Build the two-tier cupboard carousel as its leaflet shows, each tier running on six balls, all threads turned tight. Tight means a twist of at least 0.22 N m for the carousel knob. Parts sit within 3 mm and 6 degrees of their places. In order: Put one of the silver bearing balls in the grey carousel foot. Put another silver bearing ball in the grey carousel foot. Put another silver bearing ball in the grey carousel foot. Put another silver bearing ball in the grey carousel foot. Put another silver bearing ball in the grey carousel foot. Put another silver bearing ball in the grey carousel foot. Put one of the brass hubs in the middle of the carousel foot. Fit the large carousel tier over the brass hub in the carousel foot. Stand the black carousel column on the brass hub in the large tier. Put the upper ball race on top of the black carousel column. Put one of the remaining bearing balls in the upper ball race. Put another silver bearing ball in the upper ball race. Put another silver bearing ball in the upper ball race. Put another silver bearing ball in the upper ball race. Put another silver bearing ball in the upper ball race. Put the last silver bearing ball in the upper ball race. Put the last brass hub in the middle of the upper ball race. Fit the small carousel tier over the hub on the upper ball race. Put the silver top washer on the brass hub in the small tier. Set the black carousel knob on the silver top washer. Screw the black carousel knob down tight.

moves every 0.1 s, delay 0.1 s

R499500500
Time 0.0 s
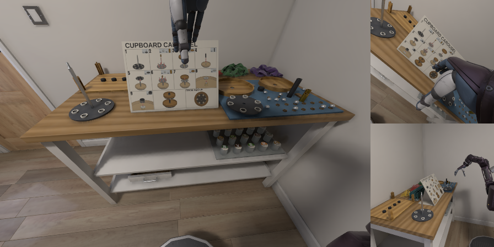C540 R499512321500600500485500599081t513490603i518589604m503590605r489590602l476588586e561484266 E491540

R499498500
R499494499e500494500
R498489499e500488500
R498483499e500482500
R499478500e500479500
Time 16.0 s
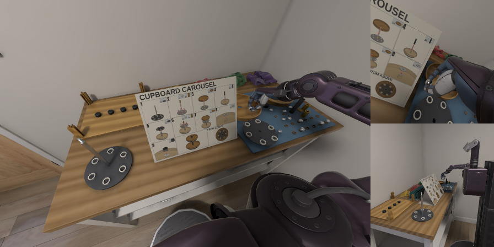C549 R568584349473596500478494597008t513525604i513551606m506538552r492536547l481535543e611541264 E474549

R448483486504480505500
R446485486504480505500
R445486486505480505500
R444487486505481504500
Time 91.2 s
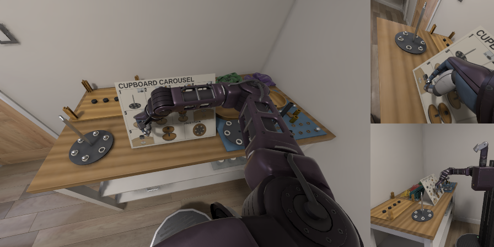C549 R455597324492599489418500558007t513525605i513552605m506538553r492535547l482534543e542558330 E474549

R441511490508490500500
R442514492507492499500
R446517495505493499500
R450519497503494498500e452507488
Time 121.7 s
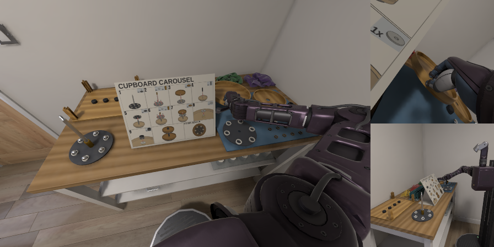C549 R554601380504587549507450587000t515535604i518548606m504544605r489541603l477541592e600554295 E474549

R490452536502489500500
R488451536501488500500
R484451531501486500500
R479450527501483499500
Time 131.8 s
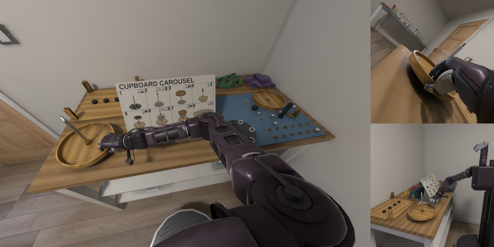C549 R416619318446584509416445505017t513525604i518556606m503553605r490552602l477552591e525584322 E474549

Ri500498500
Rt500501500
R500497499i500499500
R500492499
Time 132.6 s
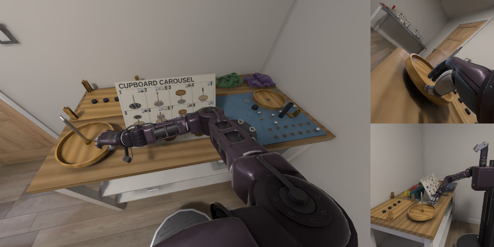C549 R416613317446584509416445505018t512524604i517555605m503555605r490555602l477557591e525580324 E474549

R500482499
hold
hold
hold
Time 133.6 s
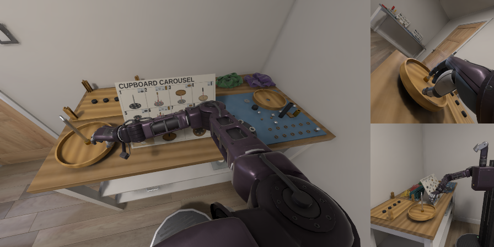C549 R416607318446584509416445505031t512512606i517569608m504542593r490545596l478552590e525575326 E474549

Rm501501484l502490470
Rm501501492r500501488l500499481
Rr500501496
Rr500501497
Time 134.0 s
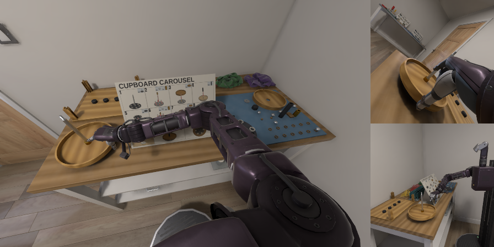C549 R416607318446584509416445505060t512490603i513587604m505537564r492533559l482532554e525575326 E474549

R501494499t500511501i500488501l500500498
R505484500499501499500l500500499
R516477504497504498500t500515501i500487501
R531475508495508497500t500512500i500490500
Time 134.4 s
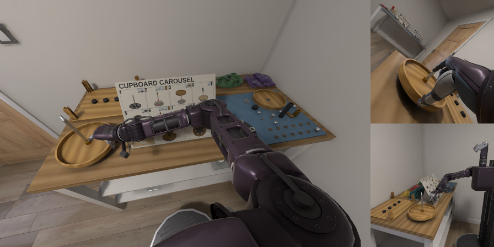C549 R417605318446584509416446506048t512497604i513578606m506537562r492534556l482533550e525573327 E474549

R545476512493511497500t500512500i500489500
R552479514491512497500t500512500i500490500e549481503
R554483515490512497500t500504500i500498500e551482499
R554486516489512497500t501516498i501487498m500500498r500500498l500500499e553482495
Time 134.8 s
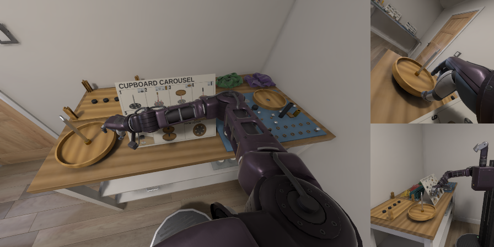C549 R433595323450586508416450522028t512511605i513566606m506537562r492534556l482533550e540565329 E474549

R555488516488511498500t500502500i500497500m499500500r499500500l501500500e555482490
R556489517486510499500t500502499i500495499e556481485
R556490516486510500500t500496501i500504501m500500501r500500501e556481480
R556491516486510500500i500502500
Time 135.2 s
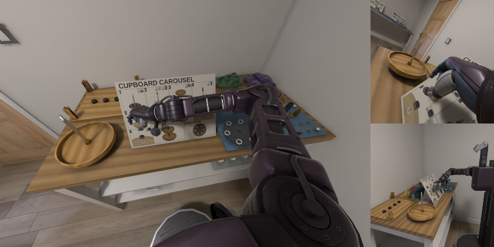C549 R455590329453588501420457542017t513519604i513560605m505537562r491533555l482533550e561558325 E474549

R557492515487510500500
R557494514488510501500
R557495512489511501500
R558496511490513500500
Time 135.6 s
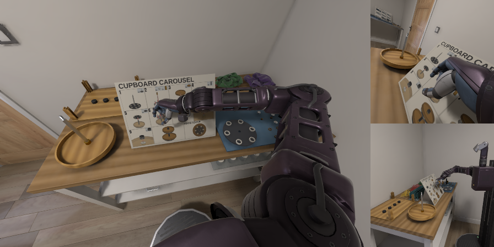C549 R481587336451587491429467562020t513516605i513562605m505537562r492534556l483533550e587552311 E474549

R558496510492514500500
R558497509494515500500
R558497508494516500500
R558497508495516499500
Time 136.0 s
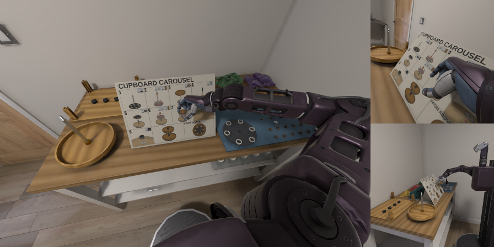C549 R501586340449586491441473576020t513516605i513562605m505537562r492534556l483533550e598552298 E474549

R557497508495517499500
R557498508495517499500e517504456
R557499508496517500500e514506458
R558499509496518500500
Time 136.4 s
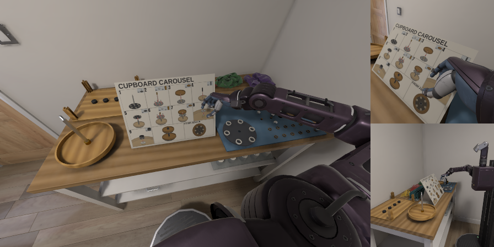C549 R525584344448585497461479590020t513516605i513562605m505537562r492534556l483533550e607552280 E474549

R558499509496519500500
R557500509496519500500
R556500509496519500500e504502474
R557500510496519500500e503502478
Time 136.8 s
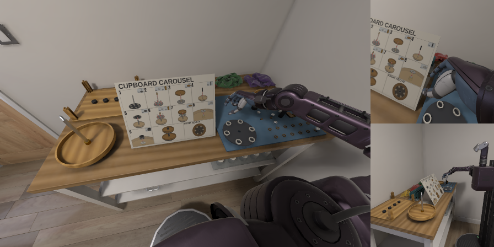C549 R548585348448585506485484598020t513516605i513562605m505537562r492534556l483533550e611553266 E474549

R557501511496519500500e502503482
R557502511496519500500
R557502512497519500500
R556502513497519500500
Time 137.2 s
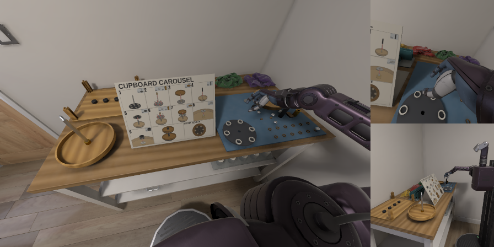C549 R572585352449585514511490599020t513516605i513562605m505537562r492534556l483533550e612554258 E474549

R555503514497520501500
R555503514497520501500
R555504514497520500500e499501509
R555505515497520500500
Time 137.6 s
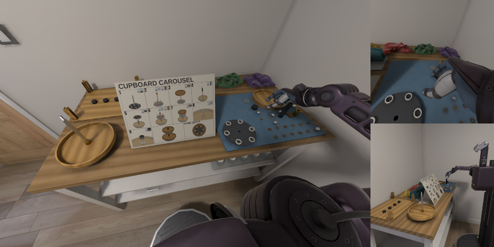C549 R595586358453585524537495593020t513516605i513562605m505537562r492534556l483533550e612552258 E474549

R554505516497520500500
R554506516497520500500
R553507516498520500500
R551509516499519499500
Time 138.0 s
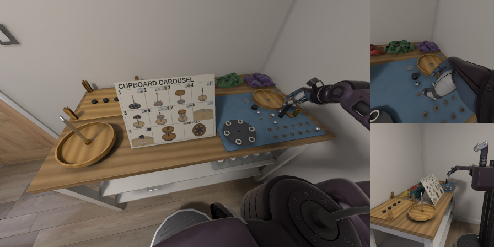C549 R618588364460586532561499579020t513516605i513562605m505537562r492534556l483533550e611552264 E474549

R546510515499517499500
R539512514499515499500
R529513511500512499500
R518514507500508499500
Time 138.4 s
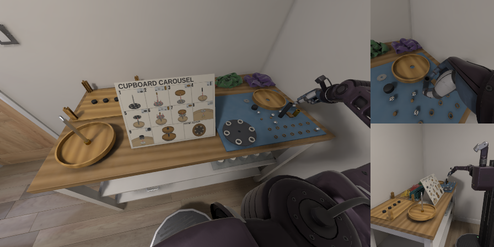C549 R638593369467586539578501563020t513516605i513562605m505537562r492534556l483533550e609552274 E474549

R508511504500504499500
R501506502
R498503501
hold
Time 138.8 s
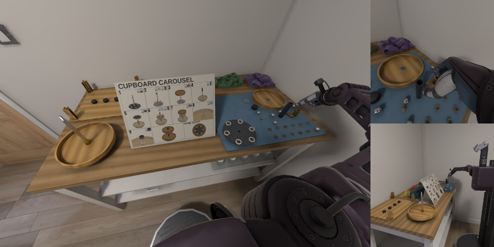C549 R643597372471586541582501557020t513516605i513562605m505537562r492534556l483533550e607552279 E474549

hold
R498499500
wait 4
R497499500
hold
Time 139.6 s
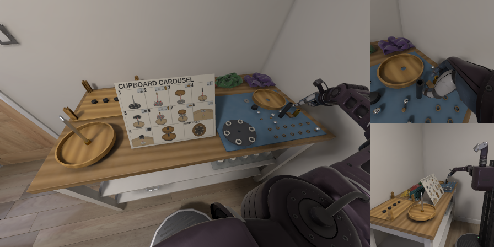C549 R643598372471587541582501557020t513516605i513562605m505537562r492534556l483533550e607552280 E474549

hold
hold
R496507504
R493515508500501499500
R491521510
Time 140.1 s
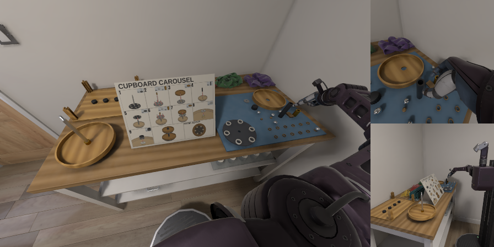C549 R642599373471587541582501557020t513516605i513562605m505537562r492534556l483533550e606553282 E474549

R491520510t500507500i500496500
R493515507
R495509504i500496500
R496504501t500506500i500495500
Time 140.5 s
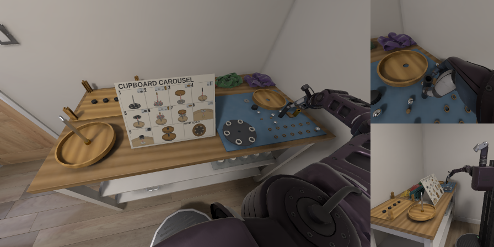C549 R640606376472587541583500556015t513521605i513559605m505537562r492534556l483533550e605553285 E474549

Rt500505500
Rt500505500i500495500
Rt500503499i500497499
Rt500509497i501492498m500500499r500500498l500500499
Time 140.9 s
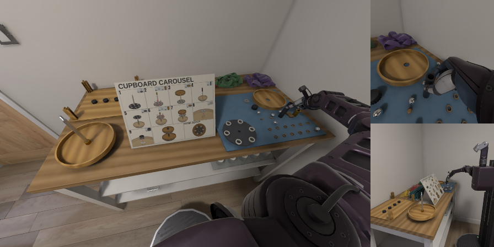C549 R640608377472587541583500556009t513525605i513556606m505537562r492534556l483533550e605553286 E474549

Rt501514495i502487496m500500497l500500498
Rt501516494i502485495r500500497
Rm500500497l501500498
Ri502484495m500500497r500500498l501500498
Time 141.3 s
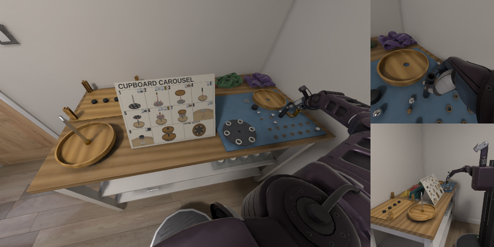C549 R640608377472587541583500556007t513527604i513555605m506537560r492533553l482533548e604553286 E474549

Rt502514495r500500498 E509501
Ri502485495m500500497r500500498l500500498 E533503
E566506
Rm500500497r500500498l500500498 E594509
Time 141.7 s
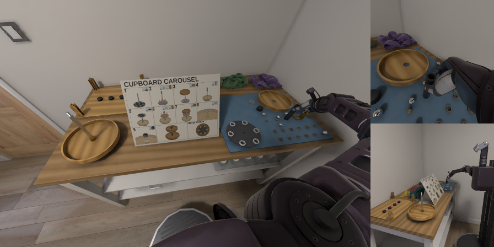C549 R649608367475587543586500551007t513526604i513555605m506537556r492533551l483533546e608553279 E478549

E605510
E594509
Rm500501498r500501498l500501499 E564506
hold
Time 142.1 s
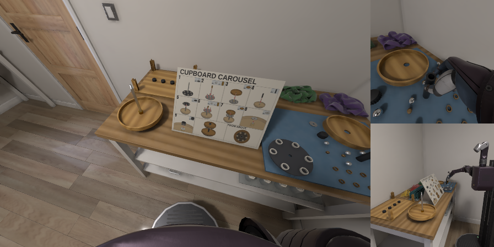C551 R694607291496587549600500509007t513526604i513555605m506537554r492533549l482533544e618553229 E503551

hold
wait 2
Rr499501499l500501499
hold
R498498501
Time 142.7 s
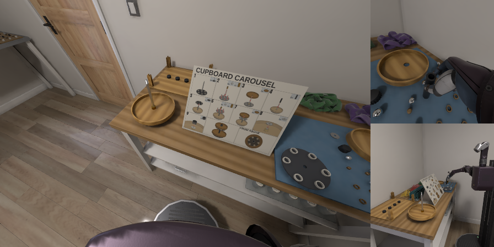C552 R696607282498587550600500504008t513526604i513555605m506538553r492535548l482534543e618552224 E506552

R495490502500499500500
R490480503500497500500
R476473506500494500500
R462471510500489500500e494499471
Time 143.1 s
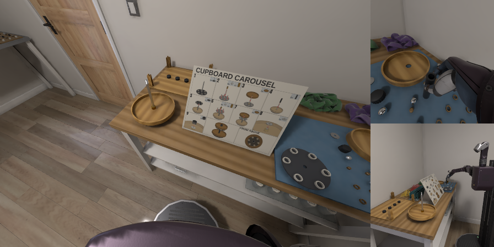C552 R694602283497587549600500506008t513526604i513555605m506538553r491535547l482535543e618552221 E506552

R451472514500486500500
R447475516501484500500
R444479517500483500500
R443481518500483500500
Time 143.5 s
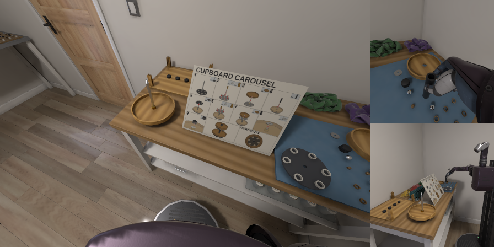C552 R675591288488587548597499525008t513526604i513555605m506538553r491535547l482535543e615551210 E506552

R442483518500483501500
R442484518500483501500e497501490
R443486518500483501500e498503494
R442486519500483501500e499502497
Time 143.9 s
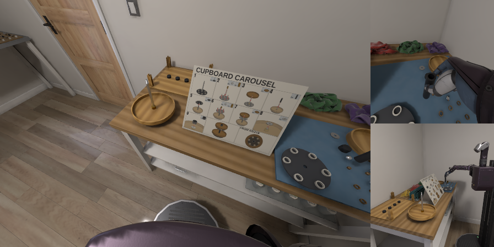C552 R653585295478587544589499546008t513526604i513555605m506538553r491535547l482535543e613550203 E506552

R442487519500484501500e501501501
R442487519500484501500
R441488519500484501500
R441488520500484501500
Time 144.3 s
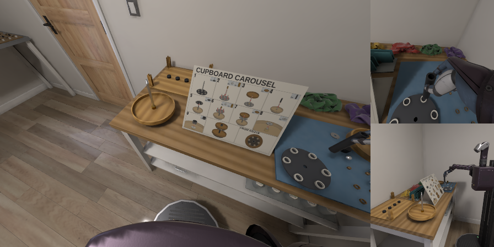C552 R630579301469587539577499563008t513526604i513555605m506538553r491535547l482535543e613550203 E506552

R441489520500485501500
R442490521500485501500
R442490521500485501500
R442490521500485500500
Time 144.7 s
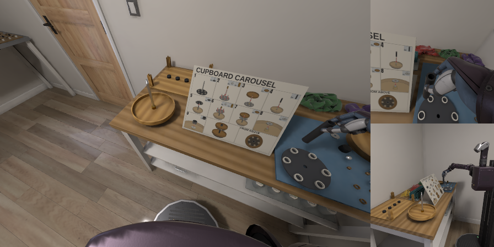C552 R607575309462587532563499578008t513526604i513555605m506538553r491535547l482535543e615549209 E506552

R443491522500486500500
R444491523500486500500
R444490524500486501500t501514496i503485495r500501499
R444490525500486501500
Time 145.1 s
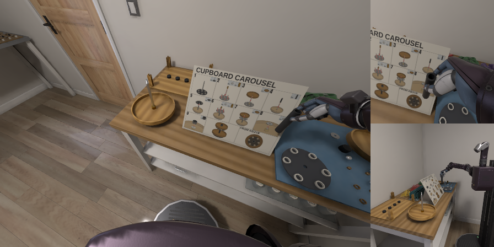C552 R585571317456587523546499589008t513526604i513555605m506538553r491535547l482535543e618548223 E506552

R445490526500486500500
R445489528500486500500e495495554
R446489528500487500500e491492555
R446488529500487500500
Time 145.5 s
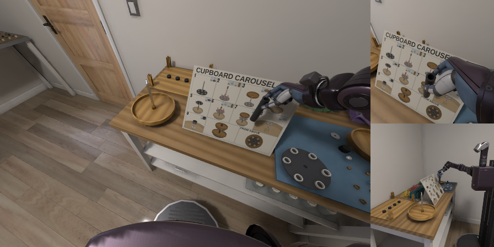C552 R563568327452587514528500596008t512526604i514555605m506538553r491536547l482535543e618548244 E506552

R447488529500488500500
R447488529501489501500
R447488528501490501500
R447488528501491500500
